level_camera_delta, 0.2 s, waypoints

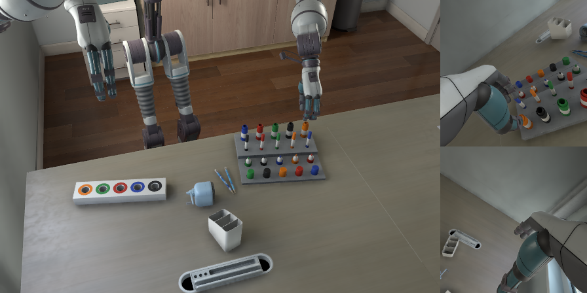R -262 567 812, 0 100 0, 26 0 -97, 119, tips 21 -14 152, 30 130 154, 6 130 155. L 340 1026 1231, 0 100 -6, -20 6 98, 42, tips 22 -27 153, 34 -89 154, 9 -89 154. Camera 1932, 1 70 71, 100 -1 0

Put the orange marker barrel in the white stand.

R497497499500501500500 L500507499499501500502t500501500i500499500m500499500
